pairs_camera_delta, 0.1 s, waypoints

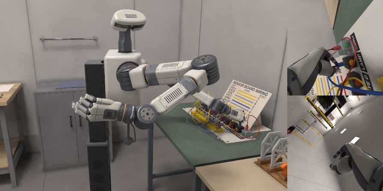R -211 24 815, -80 -40 45, -55 16 -82, 12, tips 15 28 125, 15 66 125, 6 44 74, -10 40 66, -22 39 59. L 633 169 1616, 52 37 77, -77 -18 61, 0, tips 14 -37 124, 16 -56 126, 6 -44 68, -10 -41 60, -21 -40 54. Base. Camera 710, 0 -96 -29

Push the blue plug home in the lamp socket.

R: position x=+1 y=+0 z=+1 rotation rx=-0.1 ry=+0.0 rz=+0.1 grip=+1 thumb thumb_x=+0 thumb_y=+0 thumb_z=+0 index index_x=+0 index_y=+0 index_z=+0 middle middle_x=+0 middle_y=+0 middle_z=-1 ring ring_x=+0 ring_y=+0 ring_z=+0 little little_x=+0 little_y=+0 little_z=-1 | L: position x=-2 y=-1 z=+0 rotation rx=+0.3 ry=-0.2 rz=+0.3 grip=+8 thumb thumb_x=+1 thumb_y=+8 thumb_z=+1 index index_x=-1 index_y=-8 index_z=+0 middle middle_x=+0 middle_y=-1 middle_z=+5 ring ring_x=+0 ring_y=+0 ring_z=+3 little little_x=+0 little_y=+0 little_z=+1 | base forward=+0 left=+0 turn_left=+0.0
